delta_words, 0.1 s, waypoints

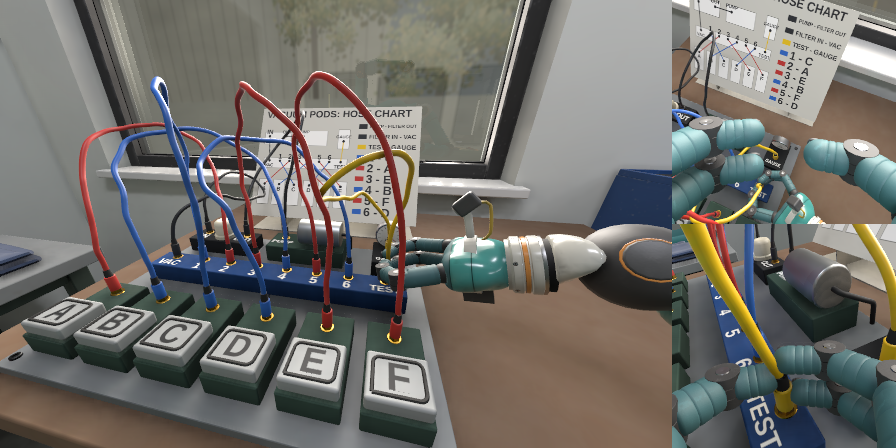R 66 180 280, -81 30 50, 55 9 83, 1, tips 0 -11 128, 12 3 128, -12 10 130. L 107 -185 257, -10 65 75, 99 -3 15, 22, tips 0 20 129, 12 -19 130, -12 -19 130. Base. Head 0 23. Camera 251, 0 39 92, 100 0 0

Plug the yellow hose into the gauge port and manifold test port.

R right 0 tipaway 0 close 1t500512492i500492495m500489494 L right 0 close 1t500500500i500500500m500500500 B500500500
